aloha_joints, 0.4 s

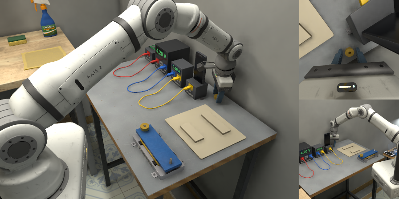R joints -28 60 65 10 51 28, 675 360 19, 2 16 -99, 10 98 16, 41. Torso joints 526. Camera 288 -419 598, 11 81 -58, 99 -15 -2
[-0.487, 1.041, 1.127, 0.176, 0.888, 0.486, 0.38, 0.526]

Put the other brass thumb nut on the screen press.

[-0.487, 1.042, 1.125, 0.176, 0.889, 0.486, 0.19, 0.526]
